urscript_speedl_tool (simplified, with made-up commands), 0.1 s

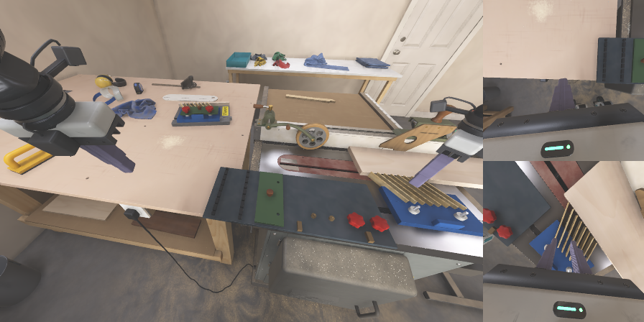R 523 365 305, 1 100 0, 83 -1 55, 34. L -260 262 256, 0 95 31, 100 0 0, 0. Base. Head 0 44. Camera 1376, 0 69 72, 100 0 0

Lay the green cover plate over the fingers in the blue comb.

right: speedl(in_tool([0.161, -0.208, 0.002, 0.01, 0.01, -0.49]), a=5)
right: rq_move(186)
left: speedl(in_tool([0.000, 0.000, 0.000, 0.00, 0.00, 0.00]), a=5)
left: rq_move(254)
set_base([0.000, 0.000, 0.00])
set_head([0.00, 0.00])
